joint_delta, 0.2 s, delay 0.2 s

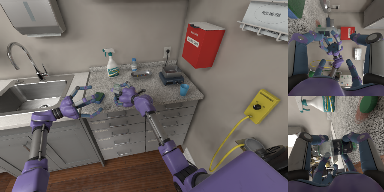R joints 15 2 94 39 -44 -149, 800 -199 993, 93 27 -26, -38 63 -68, 72, tips 0 -47 179, 45 -2 178, -3 45 178, -46 3 179. L joints 40 -3 54 -121 94 -70, 748 -36 1039, 17 -98 0, 70 12 71, 124, tips 0 72 179, 72 0 179, 0 -72 179, -72 0 179. Head -27 40. Camera 96 -38 1540, 69 -35 -64, -45 -89 0

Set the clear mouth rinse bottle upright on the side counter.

R494499472522533455485t500507498i487503496m502487496r513497496 L500500500500500500501t500500500i500500500m500500500r500500500 E499500
